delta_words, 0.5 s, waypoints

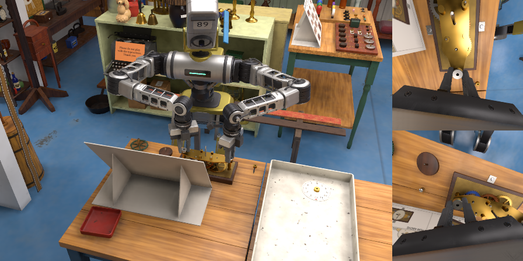R -53 959 1172, 0 100 0, 97 0 24, 22. L 129 958 1119, -1 100 0, 54 0 84, 22. Base. Camera 1049, 0 59 80, 100 0 0

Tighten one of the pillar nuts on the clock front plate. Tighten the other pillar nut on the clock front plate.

R right 0 cw 65 close 22 L down 2 cw 65 close 22 B500500500
